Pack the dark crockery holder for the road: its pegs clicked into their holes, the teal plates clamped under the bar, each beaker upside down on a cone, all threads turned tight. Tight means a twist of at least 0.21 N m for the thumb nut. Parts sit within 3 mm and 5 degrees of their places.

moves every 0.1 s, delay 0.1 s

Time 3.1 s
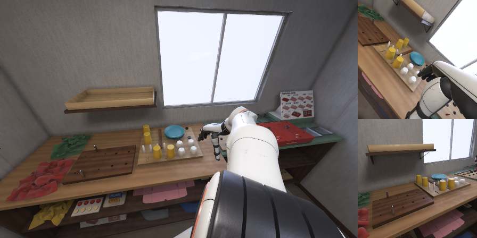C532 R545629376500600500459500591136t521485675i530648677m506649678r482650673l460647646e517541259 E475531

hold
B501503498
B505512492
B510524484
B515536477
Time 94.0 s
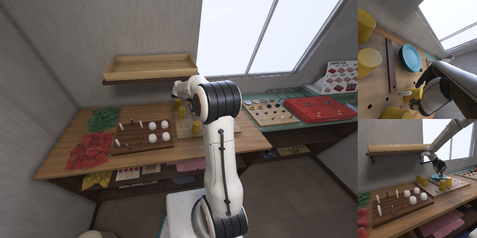C545 R545655415531591474566498575021t521537677i521597678m509562605r486557593l469555584e525550312 E492545

R503503499501500499500
hold
hold
hold
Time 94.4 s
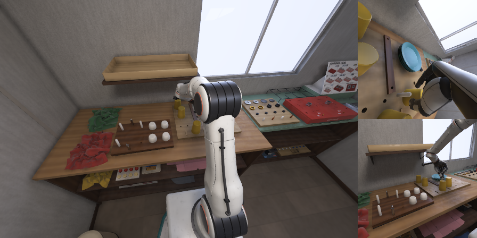C545 R548658415532591475567497575021t521537677i521597678m509562605r486557593l469555584e526551313 E492545

hold
R499500499
hold
hold
hold
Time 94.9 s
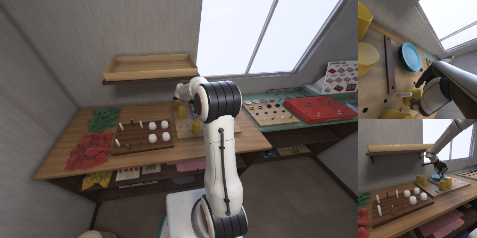C545 R548658415532591475566497575021t521537677i521597678m509562605r486557593l469555584e526551313 E492545

R500510499500501500500t500505500i500494500
R499521499500501499500
R500524499t500505500i500494500
R501519499t500504500i501494500
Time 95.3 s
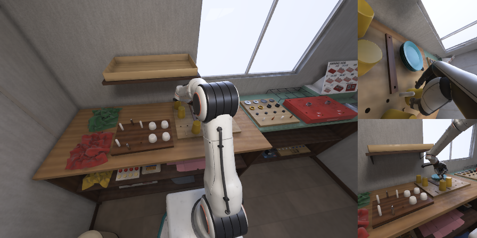C545 R547663415532591475567497574015t522540677i521593678m509562605r486557593l469555584e525552315 E492545

R501511498t500504500i501494500
R500504499t500504500i501494500
Rt499504500i500494500
Rt499504500i500494500
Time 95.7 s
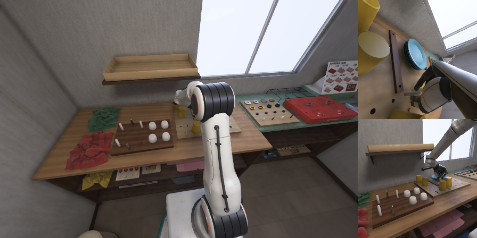C545 R547668415533591475567496574007t522545677i523586678m509562605r486557593l469555584e524554317 E492545

Rt499504500i500494500
Rt500505500i501493500
Rt501508498i501491497m500500499r500500499l501500499
Rt502517494i503482493m500500495r500500496l501501496
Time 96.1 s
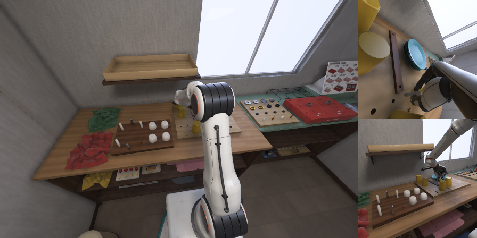C545 R547668415533591475567496574002t521548677i522581679m509562605r486557593l469555584e524554317 E492545

Rt503525490i505476488
R501499499i504476490m500500495r500500496l501501496
Rt503526491i504475490m500500496r500500496l501501496
Rt503525492m500500496r500501496
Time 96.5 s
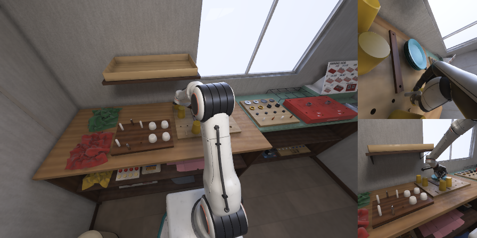C545 R547669415533591475567496574000t521550676i524579678m509562600r486557589l470556580e524554317 E492545

R500498499m500500496r500501496l500501497
R500492499m500500496r500501496l500501497
R500485499m500500496r500501496l500501497
R500482499m500500496r500501496l500501497
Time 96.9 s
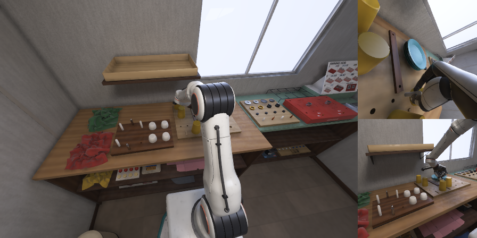C545 R547667415533591475567496574000t521550676i523579678m509562595r486558584l470558576e524554317 E492545

R497483499m500500496l500501497
R484484498m500501497r499502498l500501498
R469483497
R456482494
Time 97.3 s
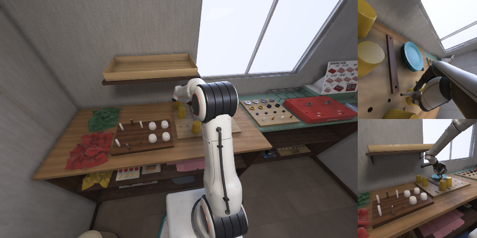C545 R544660415533591475567496574000t521550676i523579678m509563591r486559580l469559572e524552314 E492545

R450484490
R447487485
R449490481
R448491479
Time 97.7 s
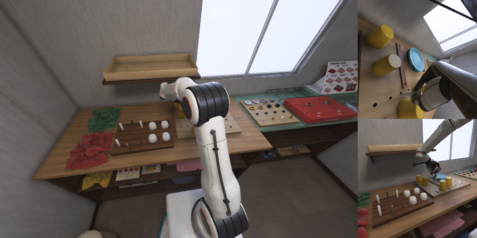C545 R524654411533591476567495574000t521550676i523579678m509563590r486560580l469559572e517551311 E492545

R450493478
R450494477
R449495477
R448494477
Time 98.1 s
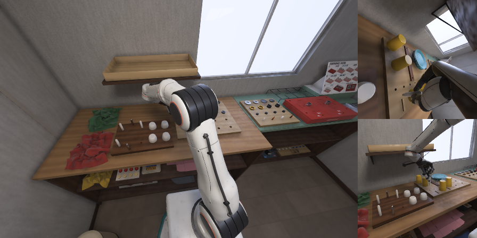C545 R501651403533591476567495574000t521550676i523579678m509563590r486560580l469559572e509551308 E492545

R449495478
R448496478
R449497478
R450498478
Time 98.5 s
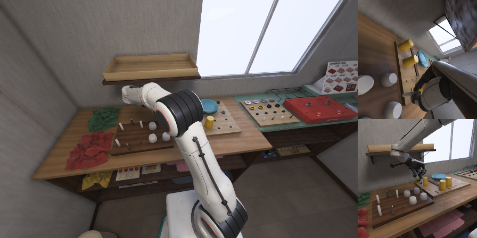C545 R478649394533591476567495574000t521550676i523579678m509563590r486560580l469559572e500554306 E492545

R450500478
R449504477
R450508476
R454514475
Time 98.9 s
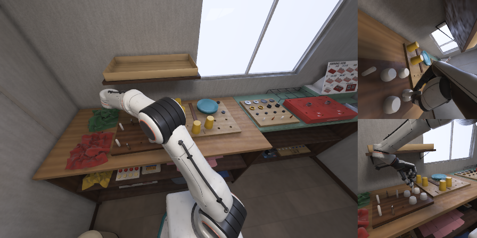C545 R456649385533591476567495574000t521550676i523579678m509563590r486560580l469559572e489561306 E492545

R458520474
R470522479
R481520485
R491512492
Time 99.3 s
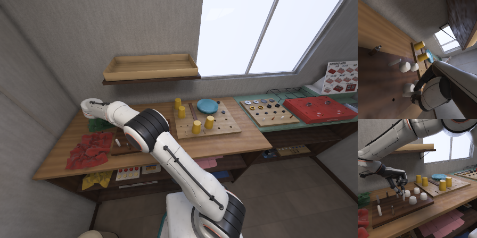C545 R438656375534591476567495574000t521550676i523579678m509563590r486560580l469559572e479569305 E492545

hold
hold
hold
hold
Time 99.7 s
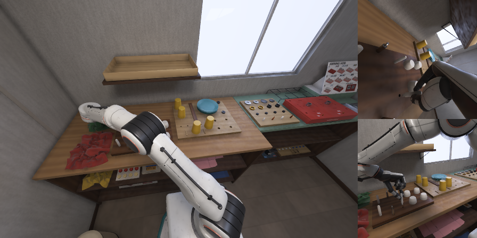C545 R435660373533591475567496574000t521550676i523579678m509563590r486560580l469559572e477571304 E492545

hold
R502499499
hold
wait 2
R503505499
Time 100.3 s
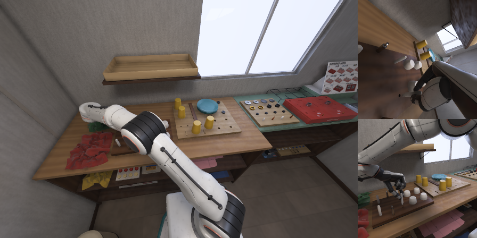C545 R435660373533591475567496574000t521550676i523579678m509563590r486560580l469559572e477571304 E492545

R504511499
R503511499
R502508499
R501506499
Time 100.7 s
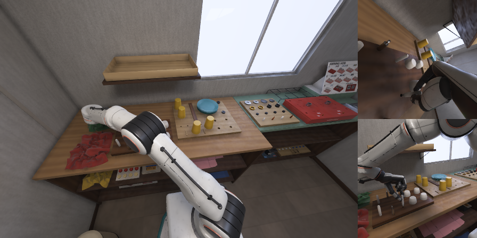C545 R436664373533591475567496574000t521550676i523579678m509563590r486560580l469559572e477572305 E492545

R501506499
hold
hold
R502498498t505524492m500501499r500501499
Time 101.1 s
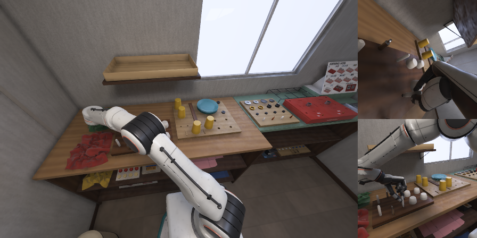C545 R436665373533591475567496574000t520550676i523579678m509563590r486560580l469559572e476572305 E492545

R502492498
R501486499
R501483500
R501488499
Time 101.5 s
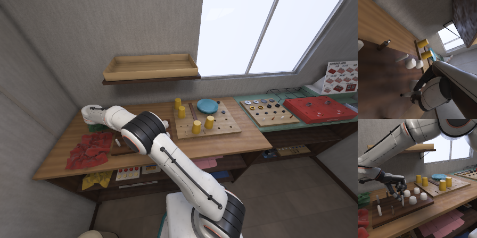C545 R436662373533591475567496574000t521550676i523579678m509564589r486561579l469559572e477571304 E492545

hold
R501499499
hold
R501500499
R501506499499500501500
